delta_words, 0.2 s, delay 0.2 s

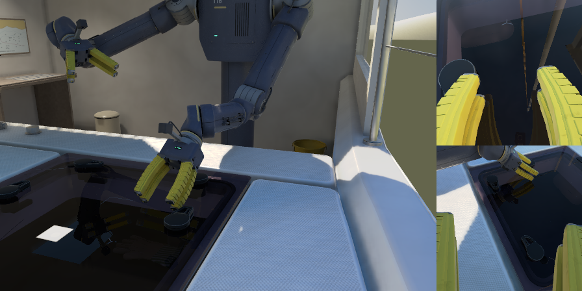R -373 129 1110, 60 51 -62, -73 5 -68, 110. L -136 358 724, -38 57 -73, -89 -1 46, 65. Camera 1184, 0 30 95, 100 0 0

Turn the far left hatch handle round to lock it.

R right 0 tipaway 0 L right 5 up 62 away 21 ccw 1 open 41
